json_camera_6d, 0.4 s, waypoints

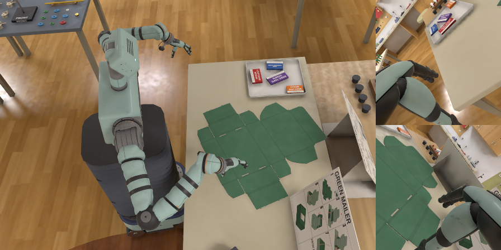R 189 188 1500, 22 54 81, 90 -43 4, 81, tips 13 -10 103, 18 89 104, 3 90 105. L -38 -393 2019, 11 59 80, -98 17 0, 81, tips 13 10 103, 18 -89 104, 3 -90 105. Base. Camera 1519, -11 -59 -80
{"right": {"position": [0.189, 0.188, 1.500], "rotation": [-0.366, -0.728, 0.580, 0.904, -0.425, 0.037], "gripper": 0.081, "thumb": [0.013, -0.010, 0.103], "index": [0.018, 0.089, 0.104], "middle": [0.003, 0.090, 0.105]}, "left": {"position": [-0.038, -0.393, 2.019], "rotation": [0.138, 0.791, -0.596, -0.985, 0.174, 0.003], "gripper": 0.081, "thumb": [0.013, 0.010, 0.103], "index": [0.018, -0.089, 0.104], "middle": [0.003, -0.090, 0.105]}, "base": [0.000, 0.000, 0.000]}

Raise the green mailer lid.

{"right": {"position": [0.197, 0.228, 1.556], "rotation": [-0.365, -0.728, 0.579, 0.906, -0.422, 0.041], "gripper": 0.081, "thumb": [0.013, -0.010, 0.103], "index": [0.018, 0.089, 0.104], "middle": [0.003, 0.090, 0.105]}, "left": {"position": [-0.030, -0.354, 2.075], "rotation": [0.138, 0.792, -0.595, -0.985, 0.171, 0.000], "gripper": 0.081, "thumb": [0.013, 0.010, 0.103], "index": [0.018, -0.089, 0.104], "middle": [0.003, -0.090, 0.105]}, "base": [0.000, 0.000, 0.000]}
